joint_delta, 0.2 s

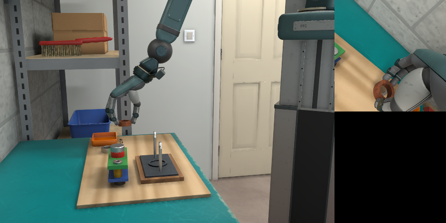R joints 54 67 90 -14 0, 432 -487 117, 0 0 -100, 59 -81 0, 34, tips 15 21 124, 24 69 125, 6 71 125. Torso joints 855. Base. Camera 1235 104 350, -86 -47 -21, -48 88 -1

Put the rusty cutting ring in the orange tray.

R550564390551496485t501506499i499497499m500498500 B500500500
